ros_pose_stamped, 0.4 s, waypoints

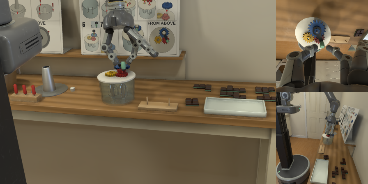R 559 -217 168, -17 -7 -98, -8 -99 8, 26, tips 0 -25 175, 30 119 162, 0 24 178, -30 125 157. Camera -629 -432 523, 92 13 -38, 12 -99 -5
pose: {position: {x: 0.5586, y: -0.2168, z: 0.1676}, orientation: {x: 0.995, y: -0.041, z: -0.083, w: 0.038}}
gripper: {position: 0.0258}
thumb: {thumb_x: 0.0000, thumb_y: -0.0255, thumb_z: 0.1753}
index: {index_x: 0.0303, index_y: 0.1185, index_z: 0.1623}
middle: {middle_x: 0.0000, middle_y: 0.0237, middle_z: 0.1777}
ring: {ring_x: -0.0303, ring_y: 0.1245, ring_z: 0.1571}

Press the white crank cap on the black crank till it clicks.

pose: {position: {x: 0.5599, y: -0.2122, z: 0.1954}, orientation: {x: 0.995, y: -0.041, z: -0.083, w: 0.038}}
gripper: {position: 0.0264}
thumb: {thumb_x: 0.0000, thumb_y: -0.0256, thumb_z: 0.1753}
index: {index_x: 0.0303, index_y: 0.1249, index_z: 0.1569}
ring: {ring_x: -0.0303, ring_y: 0.1244, ring_z: 0.1572}
